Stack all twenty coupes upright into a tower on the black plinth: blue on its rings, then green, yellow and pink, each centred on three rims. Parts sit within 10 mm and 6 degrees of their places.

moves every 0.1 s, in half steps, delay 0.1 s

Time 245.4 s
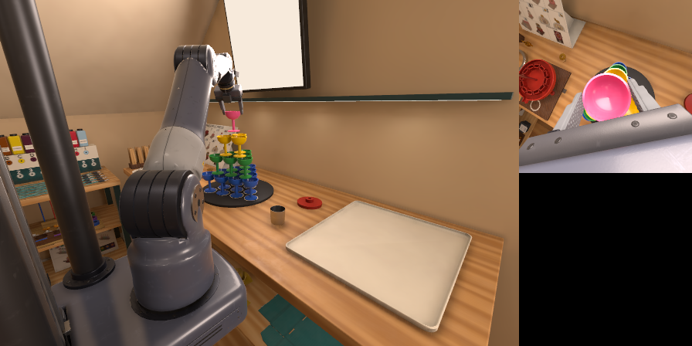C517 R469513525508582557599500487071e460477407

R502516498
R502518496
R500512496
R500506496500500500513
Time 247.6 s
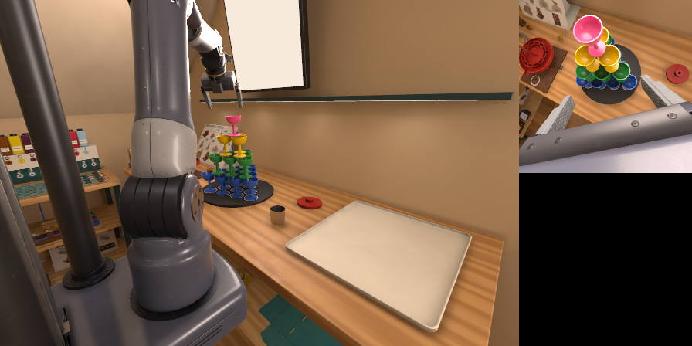C517 R466504481508582557599500486110e458450363

hold
hold
R500500498
hold
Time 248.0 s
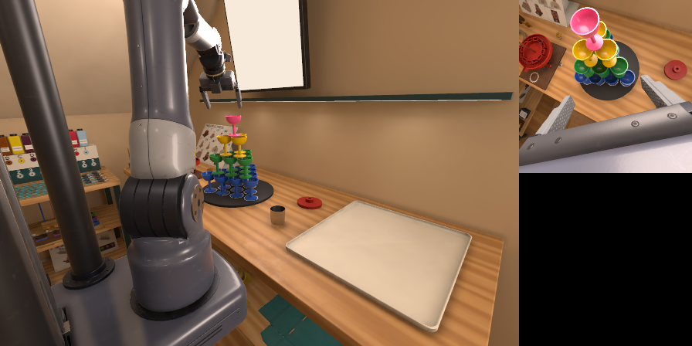C517 R466504477508582557599500486110e458450359

hold
hold
R502498498
hold
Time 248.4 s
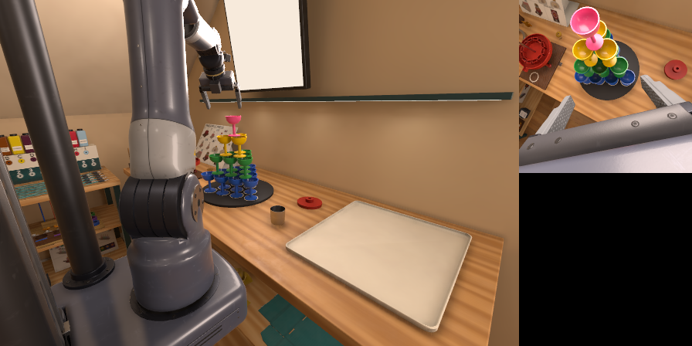C517 R466505477508582556599500486110e458450359

hold
hold
hold
hold
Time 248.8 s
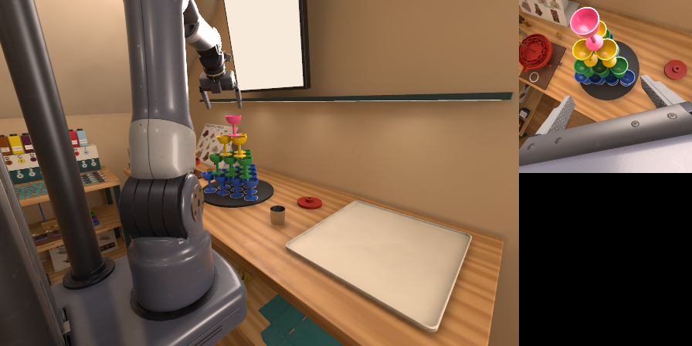C517 R466504477508582556599500486110e458450359

done
